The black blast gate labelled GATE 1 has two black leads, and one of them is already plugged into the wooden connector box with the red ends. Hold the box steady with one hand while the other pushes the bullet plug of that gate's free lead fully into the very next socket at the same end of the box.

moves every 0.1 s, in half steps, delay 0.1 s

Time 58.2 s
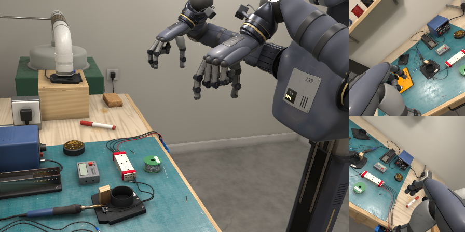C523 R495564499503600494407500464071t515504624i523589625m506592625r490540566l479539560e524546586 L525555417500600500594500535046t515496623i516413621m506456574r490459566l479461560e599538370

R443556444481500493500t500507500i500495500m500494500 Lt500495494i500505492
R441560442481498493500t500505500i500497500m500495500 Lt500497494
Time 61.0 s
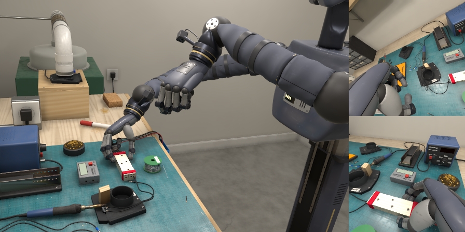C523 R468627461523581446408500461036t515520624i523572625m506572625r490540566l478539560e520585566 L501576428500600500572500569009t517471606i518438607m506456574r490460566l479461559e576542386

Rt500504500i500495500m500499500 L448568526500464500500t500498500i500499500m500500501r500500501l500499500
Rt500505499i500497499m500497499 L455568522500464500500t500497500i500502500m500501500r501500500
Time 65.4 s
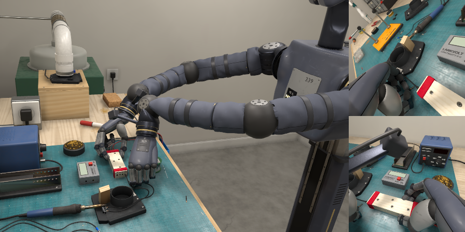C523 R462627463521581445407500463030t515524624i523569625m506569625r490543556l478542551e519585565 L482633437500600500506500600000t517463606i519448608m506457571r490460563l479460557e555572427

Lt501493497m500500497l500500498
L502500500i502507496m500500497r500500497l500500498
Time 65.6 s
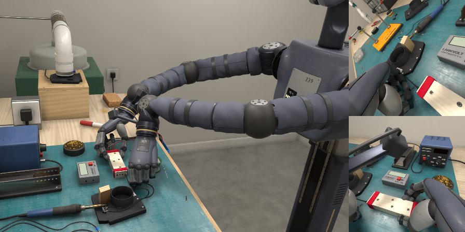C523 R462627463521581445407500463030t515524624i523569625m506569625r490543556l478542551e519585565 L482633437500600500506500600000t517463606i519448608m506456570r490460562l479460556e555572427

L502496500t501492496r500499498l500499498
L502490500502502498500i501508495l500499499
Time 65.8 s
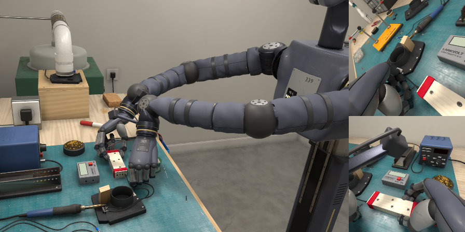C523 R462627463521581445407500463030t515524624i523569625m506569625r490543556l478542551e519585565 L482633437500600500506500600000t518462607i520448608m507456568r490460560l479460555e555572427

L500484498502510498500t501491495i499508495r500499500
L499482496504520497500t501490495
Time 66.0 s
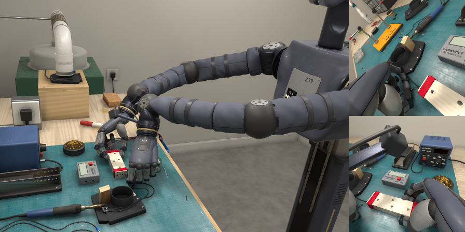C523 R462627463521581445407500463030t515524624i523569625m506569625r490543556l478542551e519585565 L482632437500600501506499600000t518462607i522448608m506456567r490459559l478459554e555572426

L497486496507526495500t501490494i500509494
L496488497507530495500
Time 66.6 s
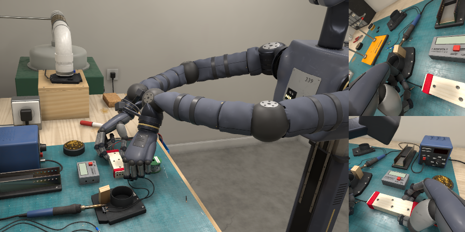C523 R462627463521581445407500463030t515524624i523569625m506569625r490543556l478542551e519585565 L481628436507599507540490591000t517462607i519448608m507457567r490459560l478459554e558569415

L491496495509532495500
R500500498 L491496495509534495500e505494480
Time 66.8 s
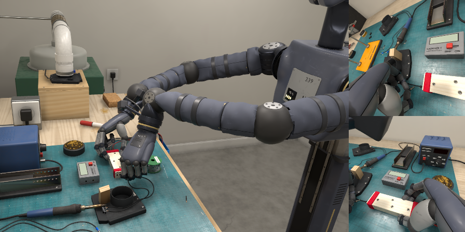C523 R462627463521581445407500463030t515524624i523569625m506569625r490543556l478542551e519585565 L480627436511599509551487585000t517462607i519448608m507456566r490458559l478459554e559569412

L491498495507534495500t502485491i503514490l500500499e506494483
L491498495507532495500t502484490i503515489m500500499r499500499e506498487
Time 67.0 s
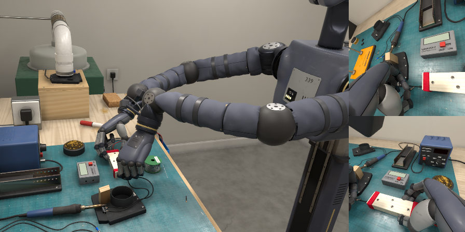C523 R462627463521581445407500463030t515524624i523569625m506569625r490543556l478542551e519584565 L479627435513599511559484579000t517462607i519448608m507456566r490458559l478459554e559568411

R502500498 L491500495509532495500e504502488
R503500496 L488502496509532495500t502483489i503516488e503498492
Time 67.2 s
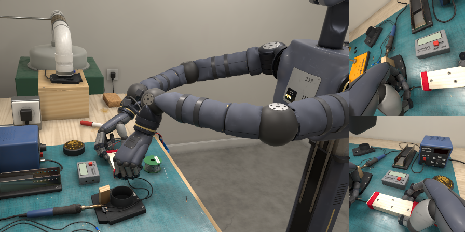C523 R462627463521581445407500463030t515524624i523569625m506569625r490543556l478542551e519584565 L478626434518598511570479568000t517462607i519448608m507456565r490458558l478459553e560568409

L490504497509532495500e503502494
R501500496 L490504497509532495500t503482488m500500499r500499499l501499499
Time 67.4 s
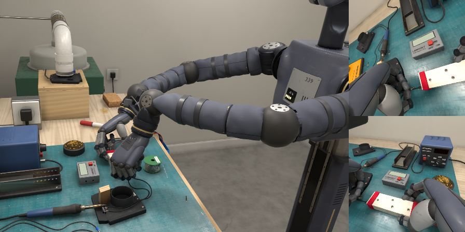C523 R462627463521581445407500464030t515524624i523569625m506569625r490543556l478542551e519585565 L477627434521597512578476558000t517462607i519448608m507456565r490458558l478459553e560568409

L490506497509534495500i504517487
L492508499506532497500
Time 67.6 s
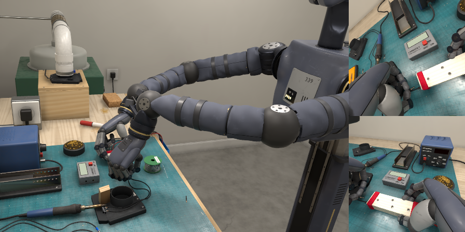C523 R462627462521581445407500463030t515524624i523569625m506569625r490543556l478542551e519584565 L476627434524596512582473550000t517462607i519448608m507456565r490458558l478459553e560568409

R500502500 L494510499506524497500t503480487i504518486m500499499r500500499l500500499
R502506500 L494512501504518497500
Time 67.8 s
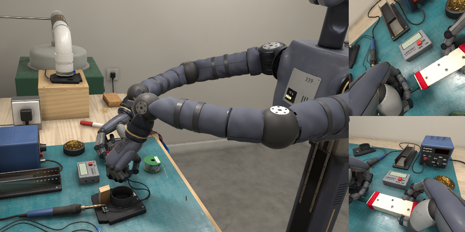C523 R462627462521581445407500463030t515524624i523569625m506569625r490543556l478542551e519585565 L475628434528595512588470536000t517462607i519448608m507456564r490457557l479458552e560570410

R502508500 L496512501
R500510500 L496510501
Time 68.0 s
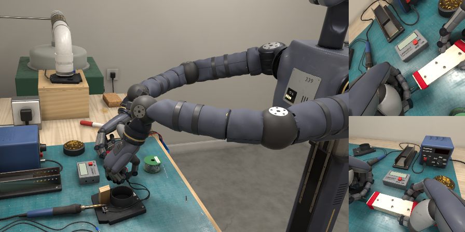C523 R462627462521581445407500463030t515524624i523569625m506569625r490543556l478542551e519585565 L475629434529595512590468531000t517462607i519448609m507455564r490458557l478458551e559570411

L498506500
hold
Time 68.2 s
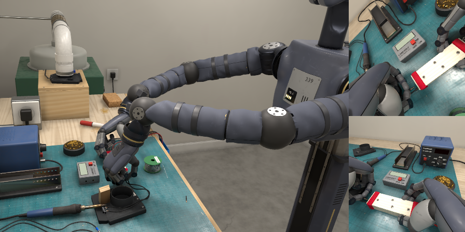C523 R462627462521581445407499463030t515524624i523569625m506569625r490543556l478542551e519585565 L474630434529595511590468530000t517462607i519448609m507455563r490458556l478459551e559571412

hold
hold
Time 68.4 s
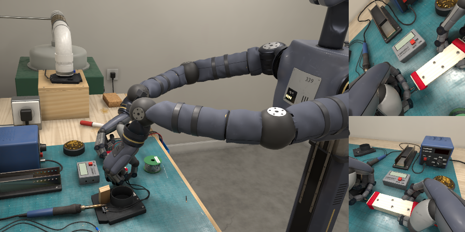C523 R462627462521581445407499463030t515524624i523569625m506569625r490543556l478542551e519585565 L475631434529595511590469531000t517462607i519448609m507455563r490458556l478459551e559571411

hold
L498502498
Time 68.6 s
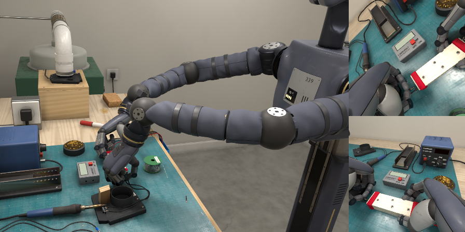C523 R462627462521581445407499463030t515524624i523569625m506569625r490543556l478542551e519585565 L475631434529595511590469531000t517462607i519448609m507455563r490458556l478459551e559571411

hold
L498502500
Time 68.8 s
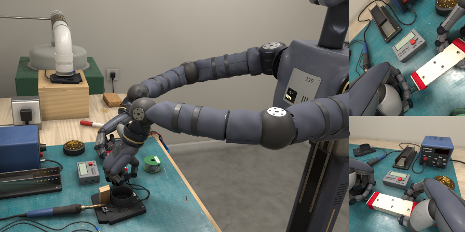C523 R462627462521581445407499463030t515524624i523569625m506569625r490543556l478542551e519585565 L474631434529595511590469531000t517462607i519448609m507455563r490458556l478459551e559571411

hold
hold
L497498504498494500500
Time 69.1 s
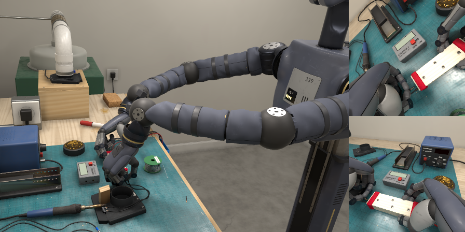C523 R462627462521581445407499463030t515524624i523569625m506569625r490543556l478542551e519585565 L474631434529595511590469531000t517462607i519448609m507455563r490458556l478459551e559571412

L497498510496488499500
L497498510498490500500
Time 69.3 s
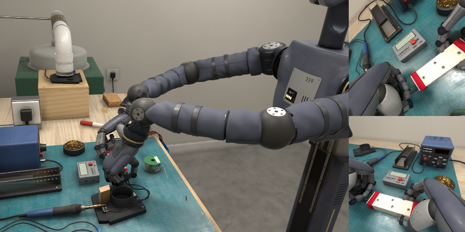C523 R462627462521581445407499463030t515524624i523569625m506569625r490543556l478542551e519585565 L474631434529595512589469533000t517462607i519448609m507455563r490458556l478459551e559571412

L497500508
L497500506
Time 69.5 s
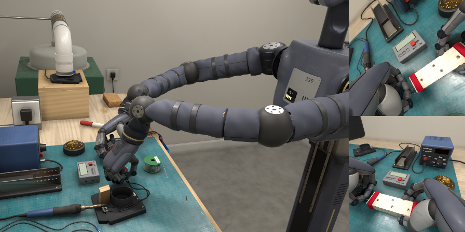C523 R462627462521581445407499463030t515524624i523569625m506569625r490543556l478542551e519585565 L474630436529595512588469537000t517462607i519448609m507455563r490458556l478459551e558571414

L497502506
R502510498 L497502508
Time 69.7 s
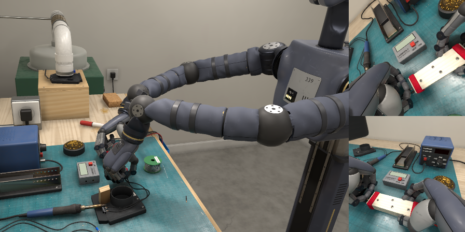C523 R462627462521581445407499463030t515524624i523569625m506569625r490543556l478542551e519585565 L474630436529595512588469537000t517462607i519448609m507455563r490458556l478459551e558571414

R503510496 L494502511
hold
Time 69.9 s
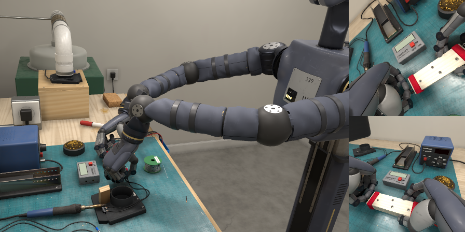C523 R462627462521581445407499463030t515524624i523569625m506569625r490543556l478542551e519585565 L474630437529595512588469537000t517462607i519448609m507455563r490458556l478459551e558571415

hold
hold
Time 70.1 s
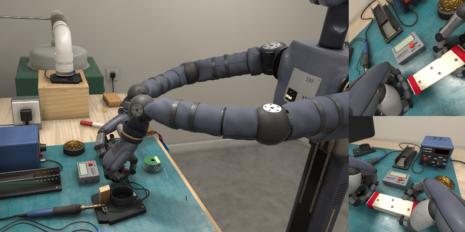C523 R462627462521581445407499464030t515524624i523569625m506569625r490543556l478542551e519585565 L473630437529595512587469537000t517462607i519448609m507455563r490458556l478459551e558571415

R503510494 L499500510
R503510492 L498500514
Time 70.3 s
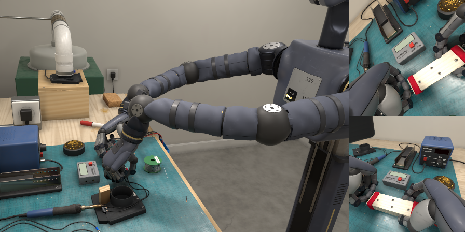C523 R462627462521581445407499464030t515524624i523569625m506569625r490543556l478542551e519585564 L473630437529595512587469537000t517462607i519448609m507455563r490458556l478459551e558571415

L496502516
R505510493 L494502517
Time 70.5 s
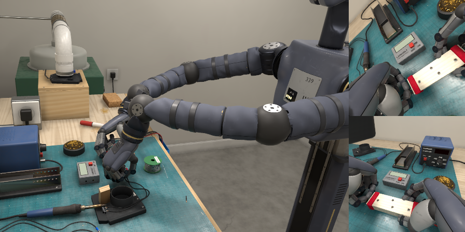C523 R462627462521581445407500464030t514524624i523568625m506569625r490543556l478542551e519585564 L473630437529595512587469538000t517462607i519448609m507455563r490458556l478459551e558571416

R505510491 L495500520
L495500524t503481487i505519485m500500499r500499499
